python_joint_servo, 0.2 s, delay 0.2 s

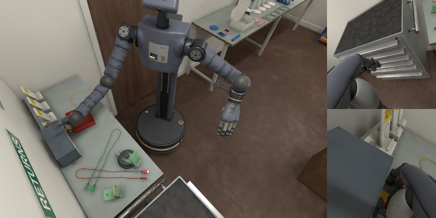R joints 42 10 -3 50 -31 -94 114, 621 -435 40, 22 -12 -97, -44 -90 1, 5, tips 18 32 107, 18 59 108, 6 45 63, -10 43 56, -22 42 51. L joints 1 64 31 119 68 -93 14, 433 457 322, 0 0 -100, -100 0 0, 96, tips 15 12 123, 21 -106 124, 4 -106 125, -13 -107 122, -28 -104 102. Torso joints 759. Base. Camera 1020 323 1107, -58 -17 -79, -33 94 4
right.servo_j([0.734, 0.180, -0.044, 0.875, -0.532, -1.642, 1.984])
right.gripper.move(0.005)
right.move_thumb(0.018, 0.032, 0.107)
right.move_index(0.018, 0.059, 0.108)
right.move_middle(0.006, 0.045, 0.063)
right.move_ring(-0.010, 0.043, 0.056)
right.move_little(-0.022, 0.042, 0.051)
left.servo_j([0.022, 1.120, 0.539, 2.069, 1.191, -1.629, 0.237])
left.gripper.move(0.096)
left.move_thumb(0.015, 0.012, 0.123)
left.move_index(0.021, -0.106, 0.124)
left.move_middle(0.004, -0.106, 0.125)
left.move_ring(-0.013, -0.107, 0.122)
left.move_little(-0.028, -0.104, 0.102)
torso.move(0.759)
base.move(0.000, 0.000, 0.000)

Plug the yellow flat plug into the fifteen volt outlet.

right.servo_j([0.736, 0.180, -0.044, 0.871, -0.533, -1.639, 1.985])
right.gripper.move(0.010)
right.move_thumb(0.018, 0.028, 0.108)
right.move_index(0.018, 0.063, 0.109)
right.move_ring(-0.010, 0.044, 0.055)
